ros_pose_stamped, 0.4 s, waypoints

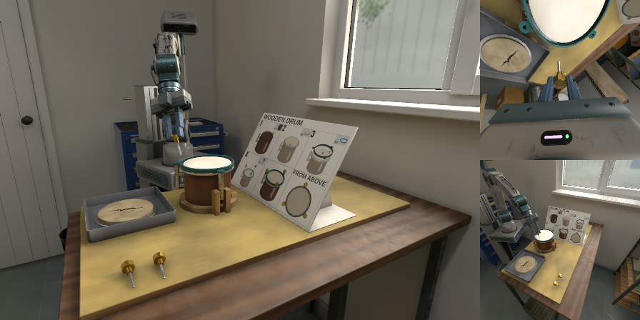R 512 -334 1111, 46 -27 -85, 83 47 29, 24. Base. Camera 1157 -791 1252, -63 72 -27, 75 66 0
pose: {position: {x: 0.5122, y: -0.3344, z: 1.1110}, orientation: {x: 0.514, y: 0.812, z: 0.007, w: 0.277}}
gripper: {position: 0.0243}
base: {forward: 0.0000, left: 0.0000, turn_left: 0.000}

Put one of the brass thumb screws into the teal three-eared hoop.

pose: {position: {x: 0.4574, y: -0.2936, z: 1.0949}, orientation: {x: 0.301, y: 0.921, z: -0.068, w: 0.239}}
gripper: {position: 0.0119}
